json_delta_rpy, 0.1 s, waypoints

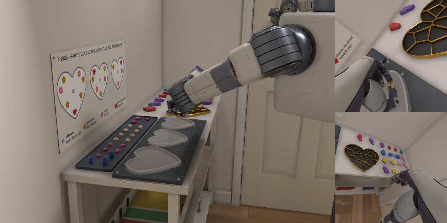R 472 -410 295, 0 0 -100, 100 0 0, 96, tips 15 -12 123, 21 106 124, 4 106 125, -13 107 122, -28 104 102. L 657 -75 21, 1 0 -100, -99 -13 -1, 6, tips 18 -31 107, 18 -61 108, 6 -44 70, -10 -41 63, -22 -40 57. Base. Camera -324 968 456, 68 -68 -27, -70 -71 0

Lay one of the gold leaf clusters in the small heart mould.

{"right": {"position": {"x": 0.1, "y": 0.3, "z": 0.2}}, "left": {"position": {"x": 0.0, "y": 0.9, "z": 0.6}, "rotation": {"roll": -0.1, "pitch": 0.2, "yaw": -0.2}, "grip": 0.05, "thumb": {"thumb_x": 0.0, "thumb_y": -1.0, "thumb_z": -0.9}, "index": {"index_x": 0.6, "index_y": 1.9, "index_z": -0.7}, "middle": {"middle_x": -0.1, "middle_y": 0.0, "middle_z": 0.5}, "ring": {"ring_x": 0.0, "ring_y": 0.0, "ring_z": -0.1}, "little": {"little_x": 0.3, "little_y": -0.1, "little_z": 0.0}}, "base": {"forward": -0.2, "left": -0.2, "turn_left": 0.0}}
